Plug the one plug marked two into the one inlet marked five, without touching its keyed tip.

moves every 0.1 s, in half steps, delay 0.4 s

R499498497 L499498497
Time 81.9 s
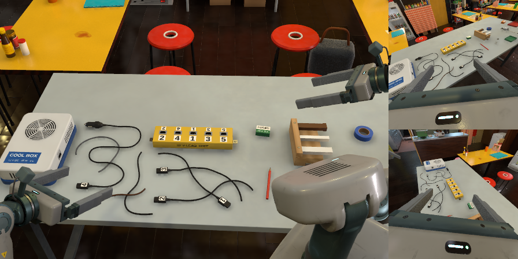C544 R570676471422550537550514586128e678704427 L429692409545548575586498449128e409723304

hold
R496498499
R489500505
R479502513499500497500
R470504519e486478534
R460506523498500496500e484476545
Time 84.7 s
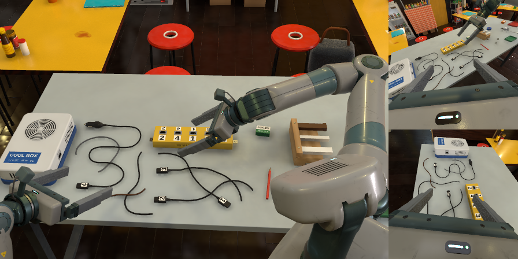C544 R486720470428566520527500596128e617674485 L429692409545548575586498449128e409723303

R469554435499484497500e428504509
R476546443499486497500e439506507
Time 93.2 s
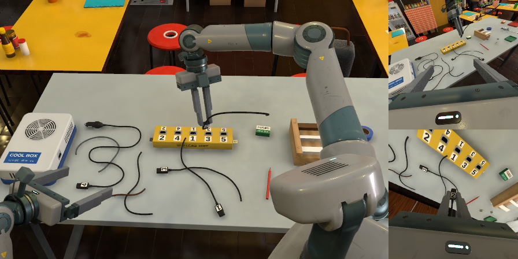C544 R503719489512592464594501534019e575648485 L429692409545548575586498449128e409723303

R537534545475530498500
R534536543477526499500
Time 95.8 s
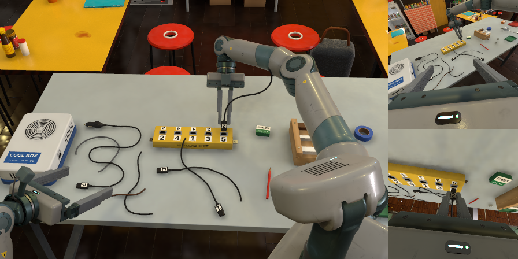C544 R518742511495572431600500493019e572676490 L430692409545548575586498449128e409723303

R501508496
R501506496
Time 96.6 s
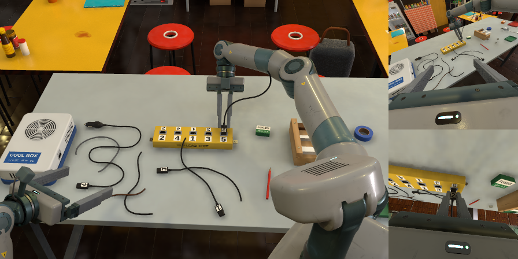C544 R518745510495571429600500493019e571678490 L430692409545548575586498449128e409723303

R501516496
R501516496
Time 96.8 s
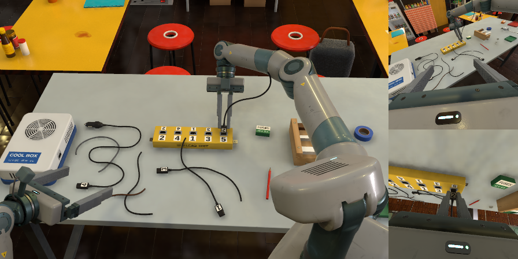C544 R518746510495571429600500493019e571678490 L430692409545548575586498449128e409723303

R501518496
R501520496
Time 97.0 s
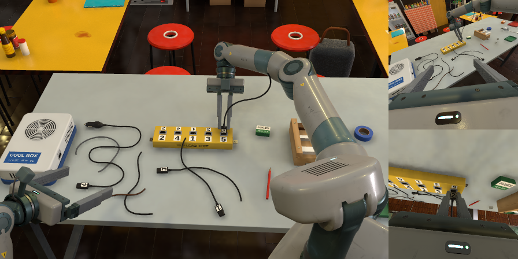C544 R518747510495570429600501493019e571679490 L430692409545548575586498449128e409723303

R501522496
hold
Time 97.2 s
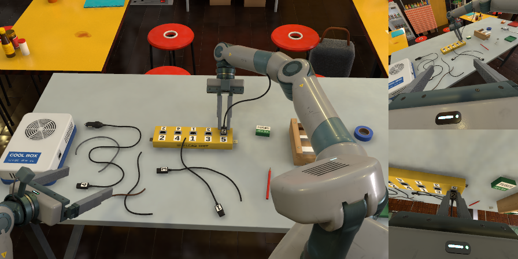C544 R518747510495570429600501493019e570680490 L430692409545548575586498449128e409723303

hold
R502514497
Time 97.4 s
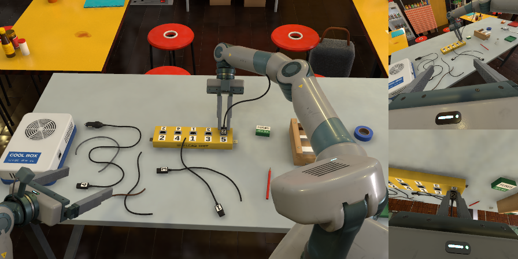C544 R518748510495570429600501493019e570680490 L430692409545548575586498449128e409723303

R502508497
R501504496
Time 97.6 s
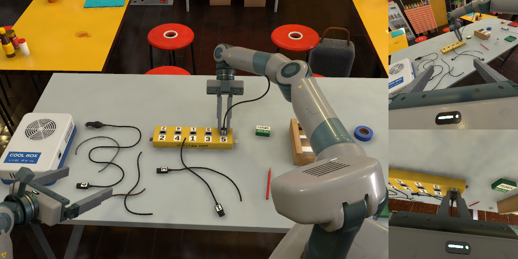C544 R518748510495570429600501493019e569681490 L430692409545548575586498449128e409723303

R501498496
R501494496
R501490496
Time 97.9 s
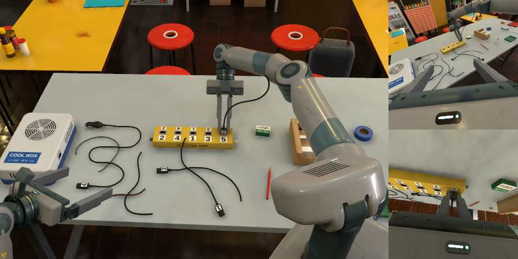C544 R518748510495570429600500493019e569681490 L430692409545548575586498449128e409723303

R501488496
R501488496500500500500
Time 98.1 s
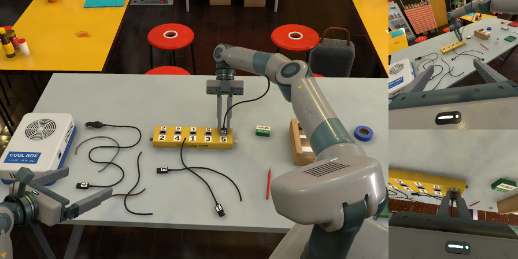C544 R518748510495570429600500494019e569681490 L429692409545548575586498449128e409723303

hold
hold
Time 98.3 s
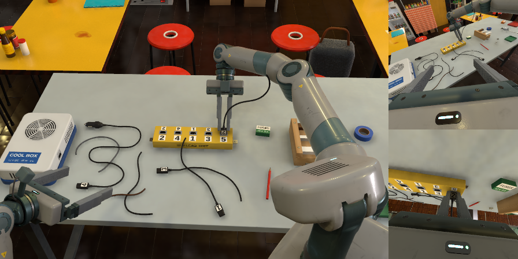C544 R518748510495570429600500493019e570680490 L429692409545548575586498449128e409723303

hold
hold
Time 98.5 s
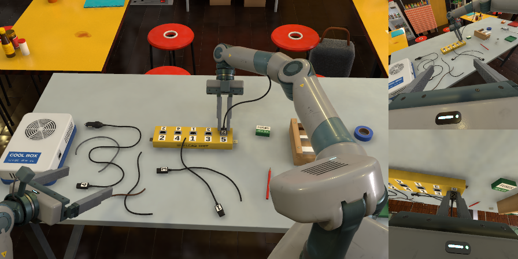C544 R518748510495571430600500493019e571680490 L429692410545548575586498449128e408723303

hold
hold
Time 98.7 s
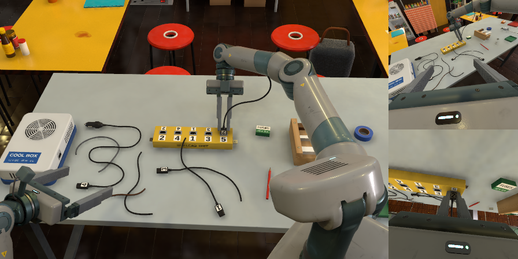C544 R518748510495571430600500494019e571679490 L430692410545548575586498449128e408723303

R501496496500500500500
hold
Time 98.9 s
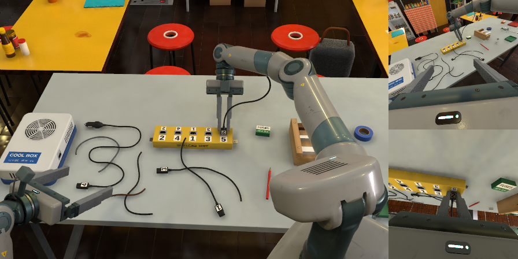C544 R518748510495571430600500494019e571679490 L430692410545548575586498449128e408723303

hold
hold
R501496496500500500500
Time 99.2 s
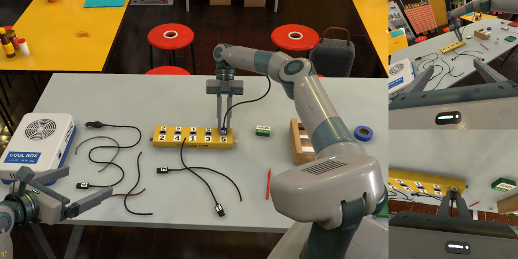C544 R518748510495571430600500494019e571679490 L430692410545548575586498449128e408723303

hold
hold
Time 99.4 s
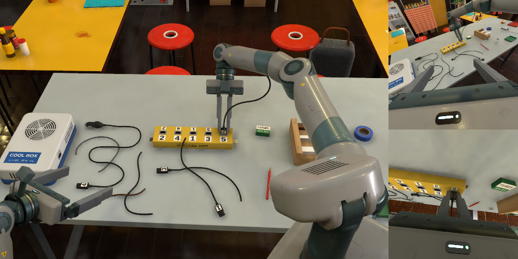C544 R518748510496571430600500494019e571679490 L430692409545548575586498449128e408723303

hold
hold
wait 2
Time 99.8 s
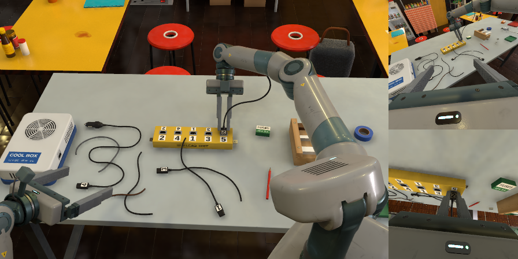C544 R518748510496571430600500494019e571679490 L430692409545548575586498449128e409723303

hold
R501496496500500500521
R501494496
R502492497497500501500
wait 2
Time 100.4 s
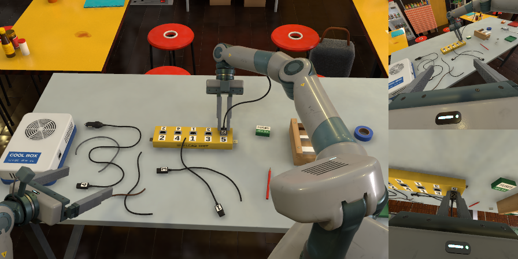C544 R518748510496571430600500494020e571679490 L430692409545548575586498449128e409723303

R499496497
R501494496500500500508
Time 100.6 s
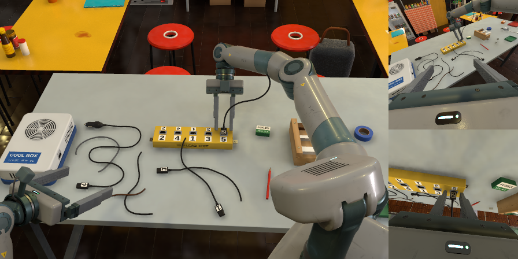C544 R518747510496571430600500494040e571679490 L430692409545548575586498449128e409723303

R502490501504500501500
R502482511508500498500
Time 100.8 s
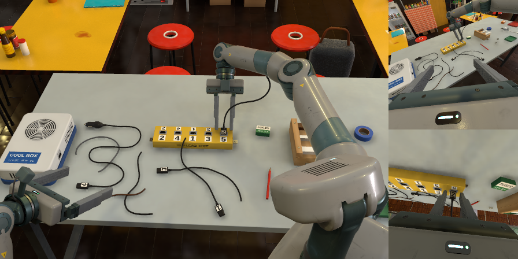C544 R518747510495571429600500494040e571680490 L429692409545548575586498449128e409723303

R503472521514500497500
R504466527518500498500
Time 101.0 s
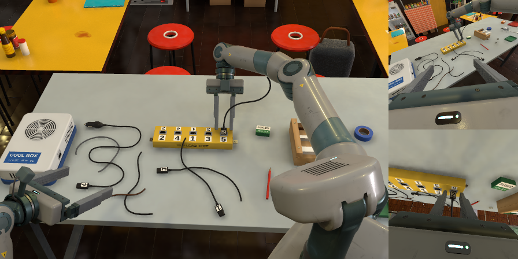C544 R518747510495570429600500494040e570680490 L430692409545548575586498449128e409723303

R504458534522500500500
R506452538524500500500
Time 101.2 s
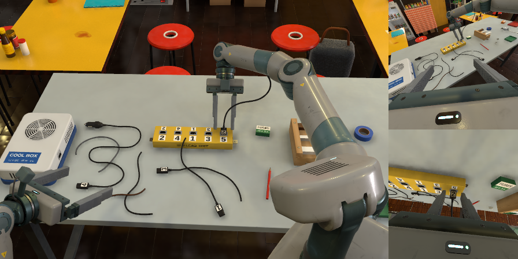C544 R518746511495571430600500494048e571679490 L429692409545548575586498449128e409723303

R505448542526500498500
R505448542526500498500
